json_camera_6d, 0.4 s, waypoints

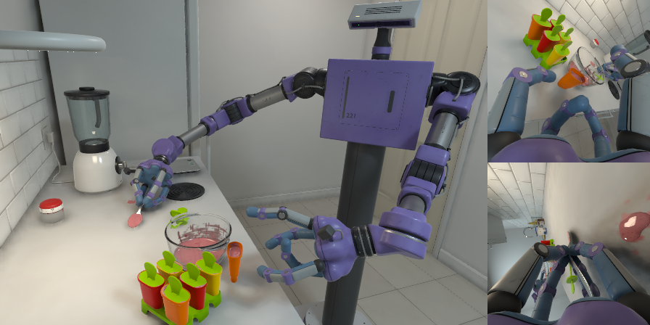R -326 129 1008, -6 64 -76, 70 57 43, 4, tips 0 -12 178, 14 0 177, -1 11 177, -10 1 178. L 56 204 668, -91 25 32, -33 -92 -22, 65, tips 0 110 179, 47 0 179, 0 25 125, -47 0 179. Camera 497, 3 -95 -32
{"right": {"position": [-0.326, 0.129, 1.008], "rotation": [-0.714, 0.505, 0.486, 0.698, 0.574, 0.428], "gripper": 0.004, "thumb": [0.000, -0.012, 0.178], "index": [0.014, 0.000, 0.177], "middle": [-0.001, 0.011, 0.177], "ring": [-0.010, 0.001, 0.178]}, "left": {"position": [0.056, 0.204, 0.668], "rotation": [-0.241, 0.305, -0.921, -0.329, -0.919, -0.218], "gripper": 0.065, "thumb": [0.000, 0.110, 0.179], "index": [0.047, 0.000, 0.179], "middle": [0.000, 0.025, 0.125], "ring": [-0.047, 0.000, 0.179]}}

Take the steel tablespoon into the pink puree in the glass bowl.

{"right": {"position": [-0.323, 0.085, 0.986], "rotation": [-0.725, 0.642, 0.250, 0.686, 0.705, 0.178], "gripper": 0.000, "thumb": [0.000, -0.009, 0.176], "index": [0.007, -0.001, 0.174], "middle": [0.000, 0.005, 0.175], "ring": [-0.002, 0.000, 0.174]}, "left": {"position": [0.056, 0.205, 0.668], "rotation": [-0.241, 0.306, -0.921, -0.333, -0.917, -0.218], "gripper": 0.065, "thumb": [0.000, 0.110, 0.179], "index": [0.047, 0.000, 0.179], "middle": [0.000, 0.025, 0.126], "ring": [-0.047, 0.000, 0.179]}}
